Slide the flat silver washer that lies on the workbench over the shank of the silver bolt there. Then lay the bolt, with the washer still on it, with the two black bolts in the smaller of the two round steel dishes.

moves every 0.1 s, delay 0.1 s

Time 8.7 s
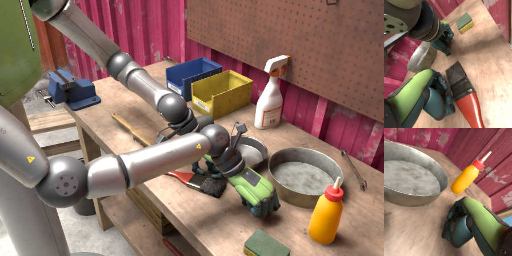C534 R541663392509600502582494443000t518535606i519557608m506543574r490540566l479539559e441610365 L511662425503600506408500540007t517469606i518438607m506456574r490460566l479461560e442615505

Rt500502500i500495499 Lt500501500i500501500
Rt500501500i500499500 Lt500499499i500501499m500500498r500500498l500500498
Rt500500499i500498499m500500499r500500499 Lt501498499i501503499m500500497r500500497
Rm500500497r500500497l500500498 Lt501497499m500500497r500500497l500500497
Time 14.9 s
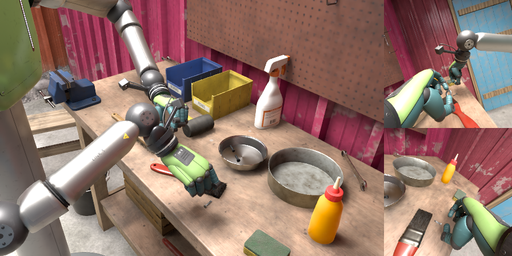C534 R505647396514598510582494443009t517530606i518564608m506544574r490540566l478539560e416624350 L485634434509568428446564554006t518469607i518439608m506456568r490459561l479460555e436583552

R502506498495504503500
R502507498497502502500
R501506500499501501500
R501503500
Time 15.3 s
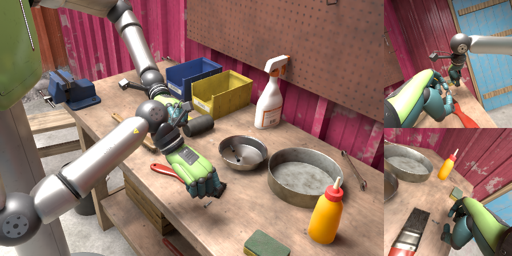C534 R506649394509600502579494439009t517530606i518564608m506544574r490540566l478539560e419623354 L485634434509568428446564554006t518469607i518439608m506456568r490459561l479460555e436583552

hold
hold
R500500500
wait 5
R503507501
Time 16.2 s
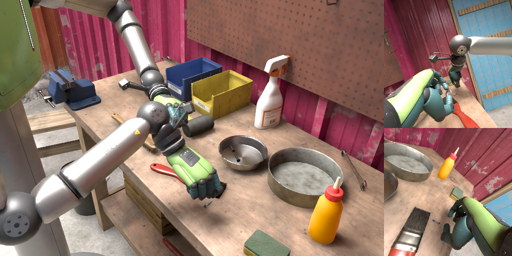C534 R506650394509600502578494438009t517530606i518564608m506544574r490540566l478539560e419623355 L485634434509568428446564554006t518469607i518439608m506456569r490459561l479460555e436583552

R505515501
R505519501e501500501
R505519501
R504516501500501500500
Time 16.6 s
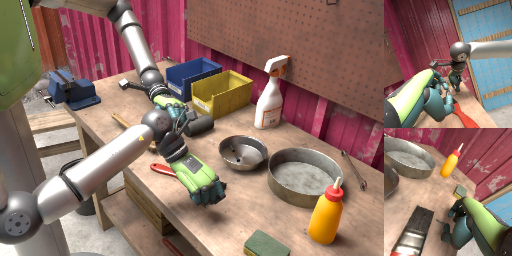C534 R508657395509600501578494438009t517530606i518564608m506544574r490540566l478539560e419623355 L485634434509568428446564554006t518469607i518439608m506456568r490459561l479460555e436583552

R502513501
R501510501
R500508501
R499506500
